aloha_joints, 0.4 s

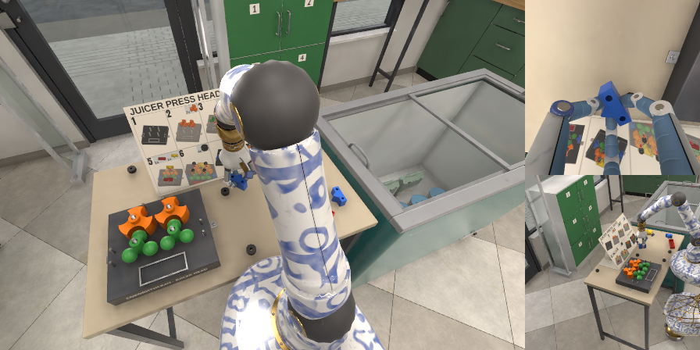R joints -15 22 -12 111 6 48 -69, 481 30 90, 0 0 -100, 38 93 0, 21, tips 0 -19 144, 19 10 145, -15 6 144. Torso joints 524. Base. Head -21 51. Camera 11 124 692, 59 -22 -78, -35 -94 0
[-0.255, 0.387, -0.218, 1.935, 0.106, 0.831, -1.200, 0.15, 0.000, -0.019, 0.144, 0.019, 0.010, 0.145, -0.015, 0.006, 0.144, 0.524, 0.000, 0.000, 0.000, -0.359, 0.890]

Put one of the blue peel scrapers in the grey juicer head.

[-0.495, 0.293, -0.186, 1.911, 0.082, 0.946, -0.730, 0.05, 0.000, -0.007, 0.139, -0.003, -0.002, 0.133, 0.002, 0.002, 0.136, 0.524, 0.000, 0.000, 0.000, -0.360, 0.890]
